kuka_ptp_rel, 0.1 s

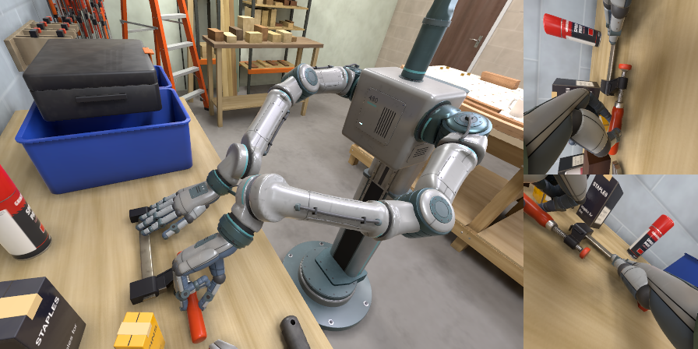R joints 101 -10 45 43 -83 -47 86, 754 62 -22, 21 0 -98, 98 -4 21, 27, tips 55 104 75, 27 141 91, 5 150 96, -18 142 92, -40 120 81. L joints 69 27 128 60 8 73 150, 780 258 21, 26 53 -80, -91 42 -1, 0, tips 17 -36 120, 15 -66 122, 7 -33 75, -8 -29 68, -17 -31 59. Torso joints 787. Camera 801 469 470, -40 -68 -61, -89 44 9

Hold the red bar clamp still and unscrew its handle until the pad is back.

R: PTP_REL {A1 0.08, A2 0.01, A3 -0.03, A4 0.14, A5 -0.03, A6 -0.01, A7 0.12}
R: GRIP(23.5)
R: SET_middle({middle_x 0.0, middle_y 1.0, middle_z -1.1})
L: PTP_REL {A1 3.15, A2 -3.34, A3 -0.76, A4 -7.33, A5 1.74, A6 1.75, A7 -4.44}
L: SET_middle({middle_x 0.0, middle_y 0.3, middle_z -1.1})
L: SET_little({little_x 0.1, little_y 0.1, little_z -1.0})
